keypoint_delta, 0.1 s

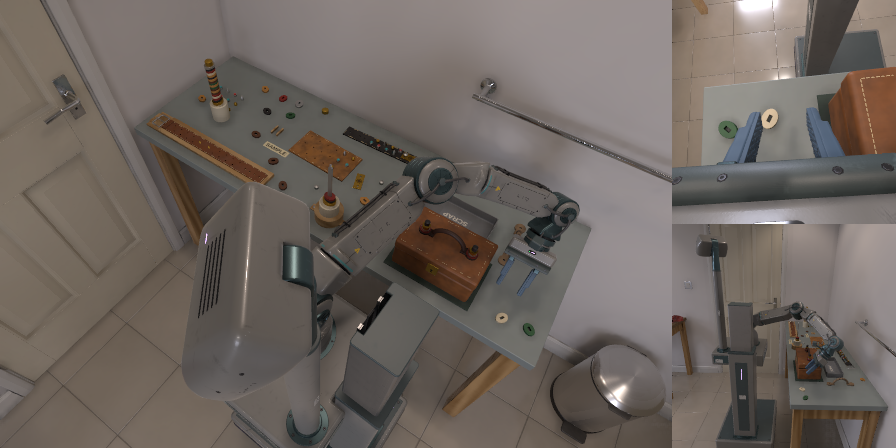R 481 997 504, -35 78 -52, -82 1 57, 45. Base. Camera 1118, 3 82 57, 100 -3 0

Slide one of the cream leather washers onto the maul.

R522543485496500502498501505 B500500500
